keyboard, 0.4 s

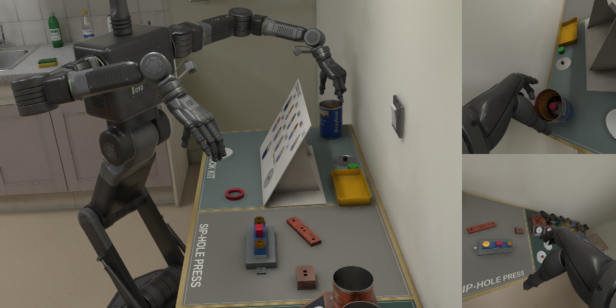R -118 590 1268, 1 100 0, 80 0 -61, 96, tips 15 -12 123, 21 106 124, 4 106 125, -13 107 122, -28 104 102. L 309 762 2017, -1 100 -1, -56 0 83, 81, tips 9 9 123, 21 -110 122, 5 -64 107, -10 -40 66, -22 -39 59. Base. Camera 925, -4 43 90, 100 8 0

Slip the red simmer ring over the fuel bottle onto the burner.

L> a2 r2 s2 z10 middle 0 -19 6
